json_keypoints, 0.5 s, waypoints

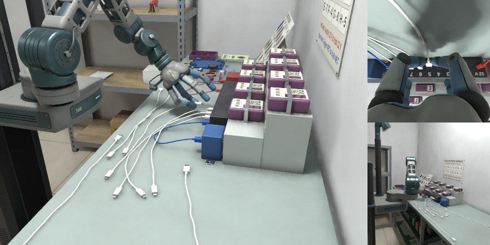R 491 220 856, 68 0 -73, 52 70 48, 77, tips 0 -20 157, 20 0 156, 0 76 160, -83 0 159. Base. Camera 743 -795 1276, -26 86 -44, 96 28 -1
{"arm": {"points": [409.1, 220.2, 944.1, 465.9, 185.6, 833.0, 516.4, 253.6, 879.9], "thumb": [0.0, -20.1, 156.7], "index": [20.4, 0.0, 156.4], "middle": [0.0, 75.7, 159.7], "ring": [-82.8, 0.0, 159.3]}, "base": [0.0, 0.0, 0.000]}

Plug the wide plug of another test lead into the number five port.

{"arm": {"points": [416.3, 223.3, 942.0, 475.1, 191.1, 833.6, 521.4, 250.1, 875.1], "thumb": [0.0, -7.9, 151.3], "index": [-0.3, 0.0, 144.7], "middle": [0.0, 80.2, 158.2], "ring": [-87.0, 0.0, 157.9]}, "base": [0.2, 0.0, -0.001]}
